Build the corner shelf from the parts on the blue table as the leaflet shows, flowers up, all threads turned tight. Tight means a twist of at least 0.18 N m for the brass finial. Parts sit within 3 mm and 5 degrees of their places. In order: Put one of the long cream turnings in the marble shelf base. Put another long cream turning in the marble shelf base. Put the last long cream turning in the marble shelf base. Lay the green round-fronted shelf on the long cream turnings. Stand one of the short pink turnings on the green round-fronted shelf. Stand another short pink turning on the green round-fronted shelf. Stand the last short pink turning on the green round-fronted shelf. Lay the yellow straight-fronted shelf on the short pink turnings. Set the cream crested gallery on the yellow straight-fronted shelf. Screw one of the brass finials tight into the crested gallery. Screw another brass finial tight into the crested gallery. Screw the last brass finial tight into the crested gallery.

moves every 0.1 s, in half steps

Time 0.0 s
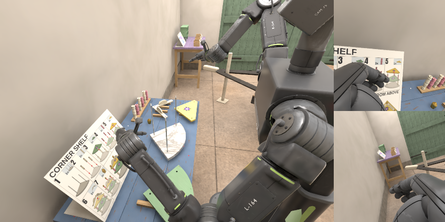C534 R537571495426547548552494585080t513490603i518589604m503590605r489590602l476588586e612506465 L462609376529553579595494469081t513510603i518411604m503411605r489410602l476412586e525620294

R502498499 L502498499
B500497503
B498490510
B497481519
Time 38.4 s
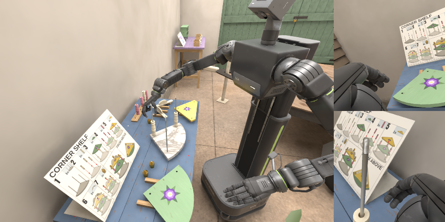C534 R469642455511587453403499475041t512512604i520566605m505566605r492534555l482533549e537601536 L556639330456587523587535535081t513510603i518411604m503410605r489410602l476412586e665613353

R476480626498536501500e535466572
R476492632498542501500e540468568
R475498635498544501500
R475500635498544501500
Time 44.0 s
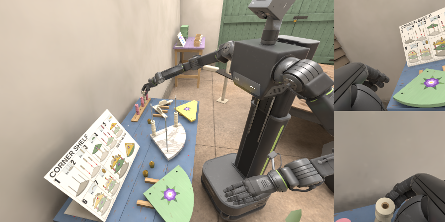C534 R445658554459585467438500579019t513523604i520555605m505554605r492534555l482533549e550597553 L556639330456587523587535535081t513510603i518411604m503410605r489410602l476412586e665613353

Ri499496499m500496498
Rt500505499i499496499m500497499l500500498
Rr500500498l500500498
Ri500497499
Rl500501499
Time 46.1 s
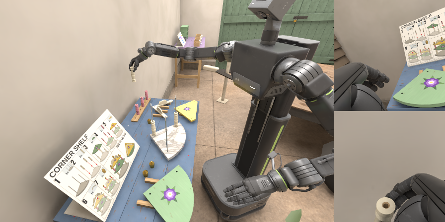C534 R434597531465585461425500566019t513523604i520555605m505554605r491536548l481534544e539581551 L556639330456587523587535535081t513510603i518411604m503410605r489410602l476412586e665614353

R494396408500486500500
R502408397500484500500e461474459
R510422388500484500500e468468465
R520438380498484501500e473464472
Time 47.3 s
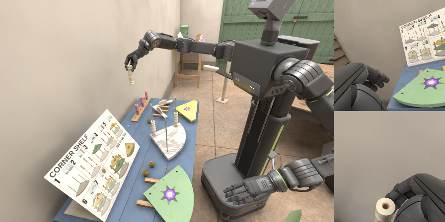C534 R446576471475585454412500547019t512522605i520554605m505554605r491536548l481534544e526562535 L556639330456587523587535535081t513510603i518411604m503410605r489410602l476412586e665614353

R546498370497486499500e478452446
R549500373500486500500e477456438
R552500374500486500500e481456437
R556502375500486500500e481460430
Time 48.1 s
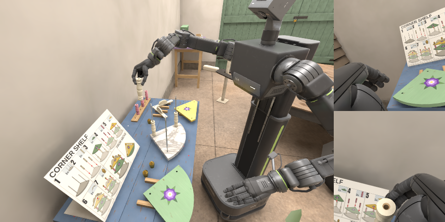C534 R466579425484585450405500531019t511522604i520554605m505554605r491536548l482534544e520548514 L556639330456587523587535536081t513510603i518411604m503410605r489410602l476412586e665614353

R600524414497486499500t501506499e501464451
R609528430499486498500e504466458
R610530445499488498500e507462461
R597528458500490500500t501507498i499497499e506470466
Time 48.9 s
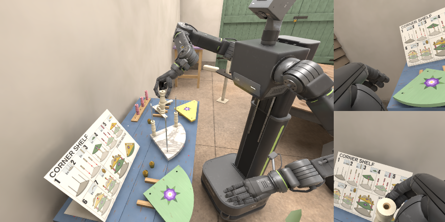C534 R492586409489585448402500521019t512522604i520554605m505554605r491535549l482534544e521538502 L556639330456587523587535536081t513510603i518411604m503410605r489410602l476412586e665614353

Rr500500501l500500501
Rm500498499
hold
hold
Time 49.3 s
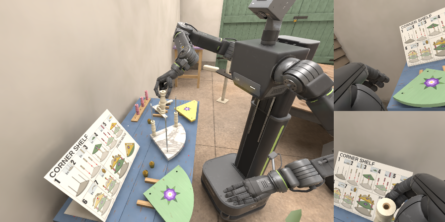C534 R492586409489585448402500521019t512522604i520554605m505554605r491535550l482534545e521538502 L556639330456587523587535535081t513510603i518411604m503410605r489410602l476412586e665614353

hold
hold
R502500506
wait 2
R501498504
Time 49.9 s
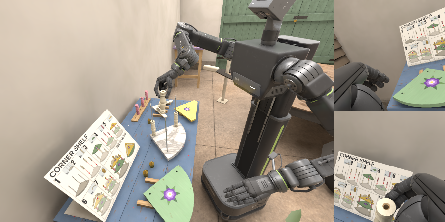C534 R492586409489585448402500521019t512522604i520554605m505554605r491535550l482534545e521538502 L556639330456587523587535536081t513510603i518411604m503410605r489410602l476412586e665614353

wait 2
R504510505502500495500
R508522505505500492500
R508530505507500491500
R508532504
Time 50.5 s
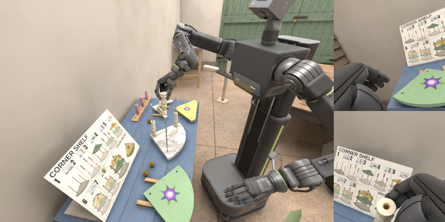C534 R493589410492587450402503521019t512522604i520554605m505554605r491535550l482534545e521539502 L556639330456587523587535535081t513510603i518411604m503410605r489410602l476412586e665614353

R505530502502500495500
R503528503
R501526504
R501524504e497508497
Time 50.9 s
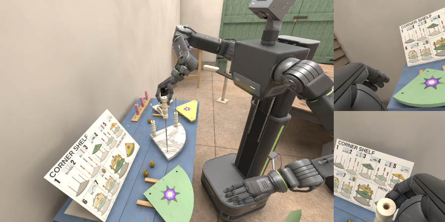C534 R494595410494587452402505521019t512522604i520554605m505554605r491535550l482534545e520541501 L556639330456587523587535535081t513510603i518411604m503410605r489410602l476412586e665614353

hold
hold
hold
hold
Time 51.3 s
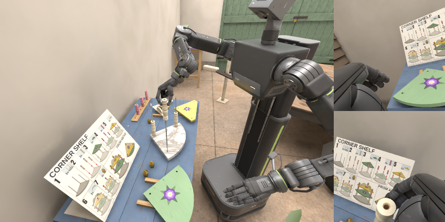C534 R494597410494587451402505521019t512522604i520554605m505554605r491535550l482534545e519542501 L556639330456587523587535535081t513510603i518411604m503410605r489410602l476412586e665613353

R501516504
R501536504
R501566502
R501588502e489546487
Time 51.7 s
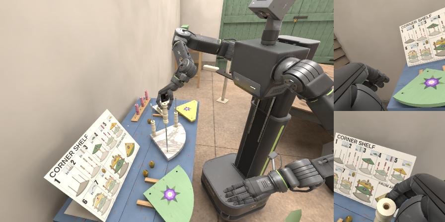C534 R494604410494587452402505521019t512522604i520554605m505554605r491535550l482534545e519545500 L556639330456587523587535536081t513510603i518411604m503410605r489410602l476412586e665613353

R503608503e488560479
R503620503e489564481
R503624503t501507499e491570480
R501626504m500497500e494574477
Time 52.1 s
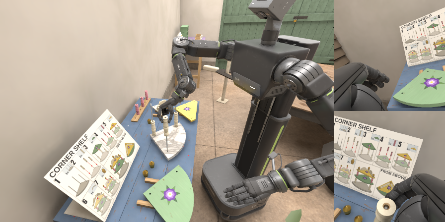C534 R494624410494587452402505521019t512522604i520554605m505554605r491535550l482534545e517555497 L556639330456587523587535536081t513510603i518411604m503410605r489410602l476412586e665614353

R503624503t501508498i499496499r500500499l501500499e495578476
R503622503m500496499e500590483
R503612503e505598490
R501596504r500500499
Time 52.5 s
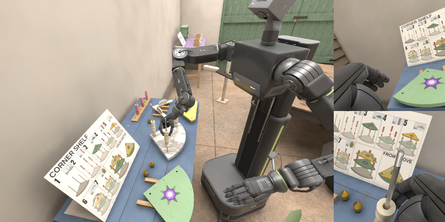C534 R494645410494587452402505521019t512522604i520554605m505554605r492535549l482534544e516570493 L556639330456587523587535535081t513510603i518411604m503410605r489410602l476412586e665614353

R502574506
R502552506t501506499i499497499m500497499
R503528503t500502500i500499500m500499500
Rt500499500i500501500m500501500
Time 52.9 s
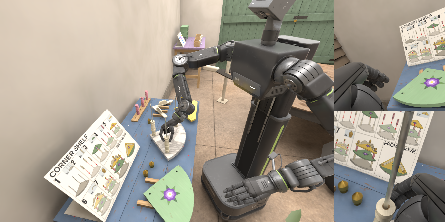C534 R494653410494587451402505521019t512522604i519554605m505554605r492535548l482534544e517579493 L556639330456587523587535536081t513510603i518411604m503410605r489410602l476412586e665613353

Rt500499500i500501500m500502500
Rt500498500i500502500m500502500
Rt500497500i500502500m500503500
Rt500494500i500506500m500507500r500500501l500500501
Rt500492500i500509500m500510500r500500503l500499502
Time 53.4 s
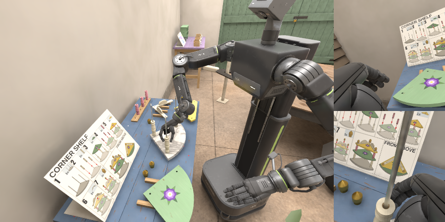C534 R494654410494587451402505521030t512517605i520560605m505560606r492535549l482534544e518579493 L556639330456587523587535535081t513510603i518411604m503410605r489410602l476412586e665613353

Rl500499504
Ri500505500r500499502
Rr500500502l500500503
hold
Rr500500502
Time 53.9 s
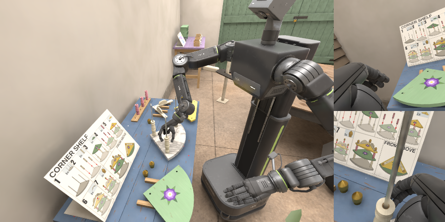C534 R494654410494587451402505521041t512512605i520566605m505566606r492535552l482533549e518579493 L556639330456587523587535535081t513510603i518411604m503410605r489410602l476412586e665613353

Rl500500501
Rr500500502
Rr500500501
hold
Rr500499501
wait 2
Li501500500r500507501l500501501
Lm501500500r500532497l501517506
Li502500500m502500500r501553476l505544499
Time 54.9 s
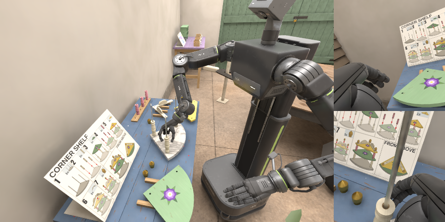C534 R494654410494587451402505521041t512512604i520566605m505566606r492534555l482533550e518579493 L556639330456587523587535535081t513510603i518411604m504411605r489421603l477416588e665613353

Lr502547460l506553476
Lr501524458l504536460
hold
Lr500500493l500499485
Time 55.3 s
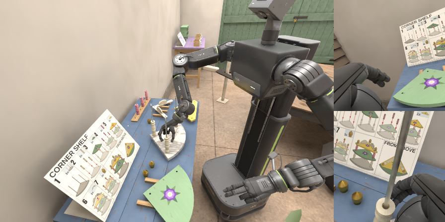C534 R494654410494587451402505521041t512512604i520566605m505566606r492534555l482533550e518579493 L556639330456587523587535536081t513511603i520411604m505411605r491466559l482468555e665613353

Lr501500498l500500496
R500490506 L496506501496500506500t500495501i500508501m500506500r501500498l501500498
R502474516 L485522499492498512500t500489501i500514501m500511500
R506452528500496500500e493464533 L470540498487496522500t500489501i500514501m500512500
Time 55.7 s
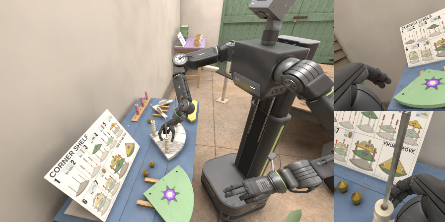C534 R494652411494587451402505521041t512512604i520566605m505566606r492534555l482533550e517578494 L555640330453586521586538535076t513506604i520419606m505416605r492466556l482467551e665615354

R511428536497492499500e492446548 L456560495481496530500t500487500i500511500m500512500l500500499
R519422535496484495500 L447570496475494537500t500488500i500511500m500512500
R530430523492472490500 L444578493474492539500t500489500i500504500m500511500e437578566
R536446510491462486500 L446580499472490540500t500494500i500504500m500505500
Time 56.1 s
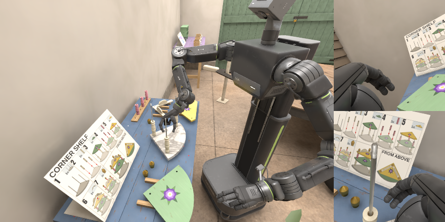C534 R497640416500586449401507513041t512512605i520566605m505566606r492534555l482533550e516569503 L546651328437577510575558531047t513491605i520432606m505431605r492466555l482467550e658623360

R539458501490456484500 L448576509473490542500t499500500i500500499m500501500
R538464499487456483500 L453570528473492542500t500493499i500506499m500503499
R535464502486454486500e506470540 L459564545473492542500t500499500i500502500m500502500
R531462510483456489500e509470548 L467558561473492542500t501494499i500503500m500504499
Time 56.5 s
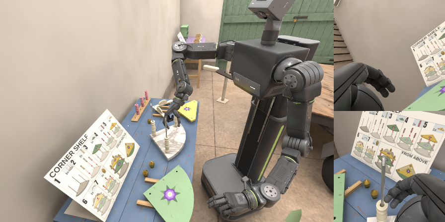C534 R504634415520582447402516487041t512512605i520566605m505566606r492534555l482533550e517564511 L537663330420560497557578524038t513486604i520436605m505434605r492466555l482467550e637640385

R524458519479456495500e513466553 L475550575473492542500t500501500i500499500m500500501e409514593
R514454531475458501500e517470564 L481544588473492542500i500499500e433502567
R502450546472460506500 L487538597473492542500e451498546
R492452565471466513500 L493534590475490537500e463498526
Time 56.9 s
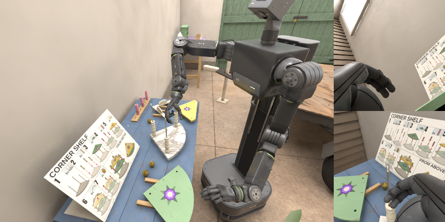C534 R507627420534575443409513461041t512512605i520566605m505566606r492534555l482533550e520559522 L533671344408536485535593513039t513486604i520435605m505434606r492466555l482467550e624642399

R484454583471472519500 L494526575479492531500e470498511
R475466601472480529500 L497518550486494520500e480498499
R470480615476486534500 L499508526
R468496627484496538500 L502504510497500503500
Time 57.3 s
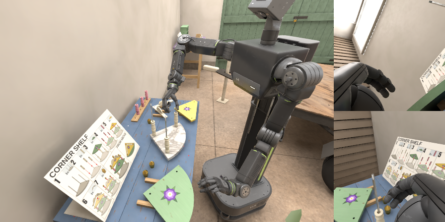C534 R503620435532570436414492449041t512512605i520566605m505566606r492534555l482533550e529560540 L532674354405521479521598505040t513487604i520435605m505434606r492466555l482467550e620641401

R467510631490502542500
R472520632498508541500
R478526632504512541500
R486526618509512537500
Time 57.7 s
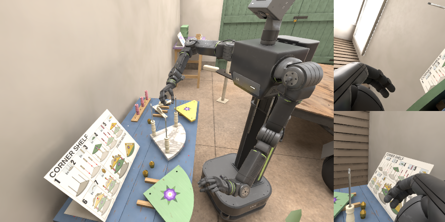C534 R497623458512573433418470452041t512512605i520566605m505566606r492534555l482533550e544569558 L532674354404521479520598504040t513487604i520435605m505434606r492466555l482467550e620641400

R492522595510510528500
R496516570512508521500
R499514554510508516500
R501514549510506516500
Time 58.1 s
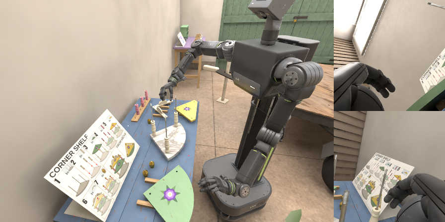C534 R495626471499578437420461454041t512512605i520566605m505566606r492534555l482533550e555573565 L532674354404521479520598504040t513487604i520435605m505434606r492466555l482467550e620641400

R503514548509506514500 L502498499
R503512544511506513500
R504510539510506511500
R505510537510506511500
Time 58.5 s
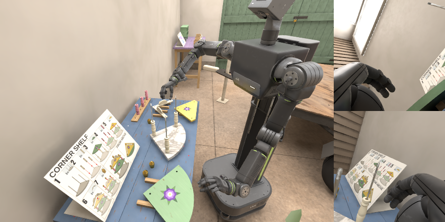C534 R495629480490581443422458454041t512512605i520566605m505566606r492534555l482533550e561573568 L532674354404521479520598504040t513487604i520435605m505434606r492466555l482467550e620641400

R505510537509506512500
R507512536509506512500
R506512540511506513500
R507516553516508515500
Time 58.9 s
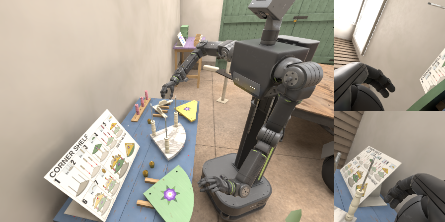C534 R495631486483583448423455454041t512512605i520566605m505566606r492534555l482533550e566575570 L532674354404521479520598504040t513487604i520435605m505434606r492466555l482467550e620641400

R507520566520510518500
R508524580523512521500
R511528592526514524500
R511530592528514524500
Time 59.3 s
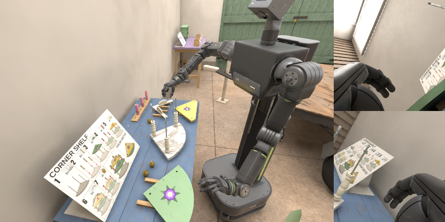C534 R495635499470586460426452454041t512512605i520566605m505566606r492534555l482533550e577578572 L532674354404521479520598504040t513487604i520435605m505434606r492466555l482467550e620641400

R509526578525514521500
R507518555518510515500
R505510530
hold
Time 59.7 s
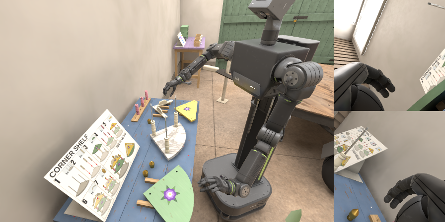C534 R496639511459587472427450452041t512512605i520566605m505566606r492534555l482533550e586581573 L532674354404521479520598504040t513487604i520435605m505434606r492466555l482467550e620641400

hold
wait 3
R503496497
R502496495 L501502497
R502496493
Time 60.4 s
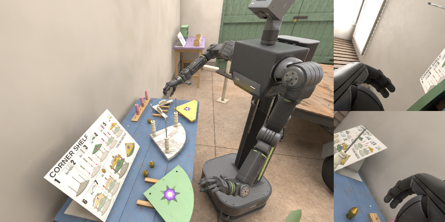C534 R496639511459587473427450452041t512512605i520566605m505566606r492534555l482533550e586581573 L532674354404521479520598504040t513487604i520435605m505434606r492466555l482467550e620641400

R502498495
hold
hold
L492498496
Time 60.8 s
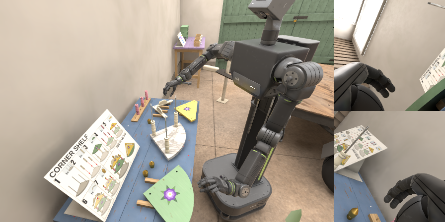C534 R496639511459587473427450452041t512512605i520566605m505566606r492534555l482533550e586581573 L532674354404521479520598504040t513487604i520435605m505434606r492466555l482467550e620641400

L481496494e489500487
L469496492e485500476
L464498490e482498468
L462500489e477496466
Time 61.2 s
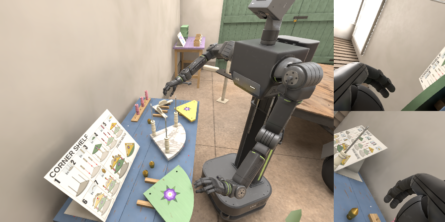C534 R496639511459587473427450452041t512512605i520566605m505566606r492534555l482533550e586581573 L526674353404521479520598504040t513487604i520435605m505434606r492466555l482467550e617641397

L462498489e467494474
L462498489e460494478
L460498489
L460498489
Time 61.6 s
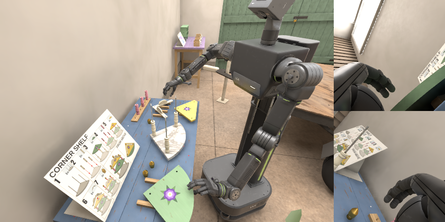C534 R496639511459587473427451452041t512512605i520566605m505566606r492534555l482533550e586581573 L519674351404521479520598504040t513487604i520435605m505434606r492466555l482467550e611640392

L460500489
L462500490
L467500491
L478498493
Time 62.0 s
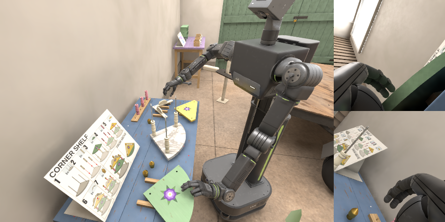C534 R496639511459587473427451452041t512512605i520566605m505566606r492534555l482533550e586581573 L513674350404521479520598504040t513487604i520435605m505434606r492466555l482467550e604638388

hold
L497498499
Li500502500m500504499
Li500505500m500506499
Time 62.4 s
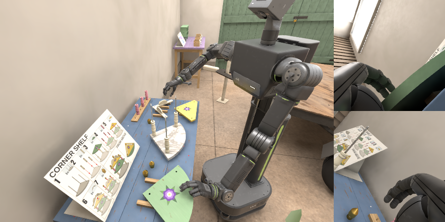C534 R496639511459587473427450452041t512512605i520566605m505566606r492534555l482533550e586581573 L512674350404521479520598504039t512487604i520436605m505436605r492466555l482467550e602637387

hold
Li500505500m500505500
Li500504500m500504500
Li500504500m500504500
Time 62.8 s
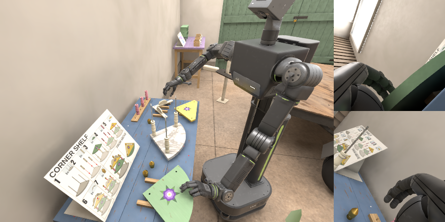C534 R496639511459587473427451452041t512512605i520566605m505566606r492534555l482533550e586581573 L512674350404521479520598504033t512487604i520442605m505442605r492466555l482467550e602637387

Li500504500m500504500
Li500504500m500504500
Li500504500m500504500
Li500504500m500504500
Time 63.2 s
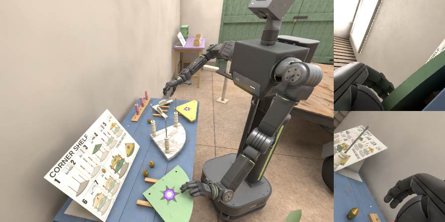C534 R496639511459587473427450452041t512512605i520566605m505566606r492534555l482533550e586581573 L512674350404521479520598504028t513487604i520446605m505447605r492466555l482467550e602637387

Li500504500m500504500
Li500505500m500504500
Li500505500m500505500
Li500505500m500505500
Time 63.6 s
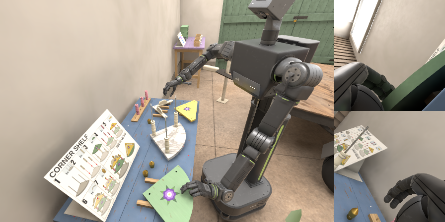C534 R496639511459587473427450452041t512512605i520566605m505566606r492534555l482533550e586581573 L512674350404521479520598504023t513487604i520452605m505452605r492466555l482467550e602637387

Li500505500m500505500
Li500505500m500505500
Lt500494500i500501499m500501499
Lt501483498i498505497m500504497r499500498l500500499
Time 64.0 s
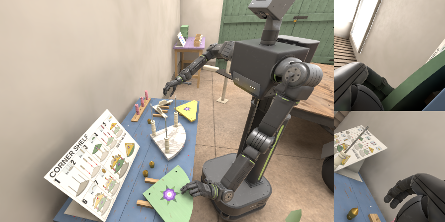C534 R496639511459587473427451452041t512512605i520566605m505566606r492534555l482533550e586581573 L512674350404521479520598504016t513485604i520457605m505457605r492466555l482467550e602637387

Lt502471493i497509495m499509494l500500498
Lt504466487i497513493m499512492r500500497l501500498
Ll501500498
Lt503468486i497516493m499515492r500500498l501500498
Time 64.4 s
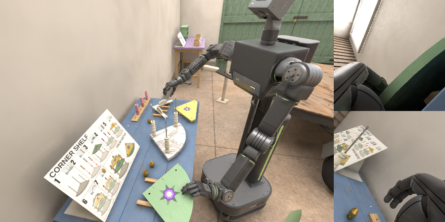C534 R496639511459587473427451452041t512512605i520566605m505566606r492534555l482533550e586581573 L512674350404521479520598504007t513478604i518458604m504459603r492466553l483467548e602637387

Lr500500498
Lr500500498l500500498
Lr500500498l500500498
hold
hold
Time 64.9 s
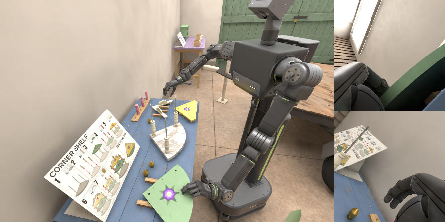C534 R496639511459587473427451452041t512512605i520566605m505566606r492534555l482533550e586581573 L512674350404521479520598504007t513479604i519460604m505460604r492466551l482467545e602637387

L502486499497500503500r500500498l500499498
L502474499492502507500
L502460499484502510500
L504452499481502511500m499512492r500500498l500499499
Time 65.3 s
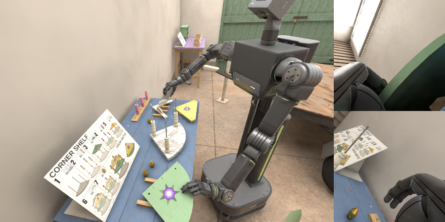C534 R496639511459587473427451452041t512512605i520566605m505566606r492534555l482533550e586581573 L512670350404517479518598500006t515479604i519460604m505462603r492466550l482466544e603637388

L504452499483502513500
L504458499485502512500
L502470499t500466485m499510493r500499498
hold
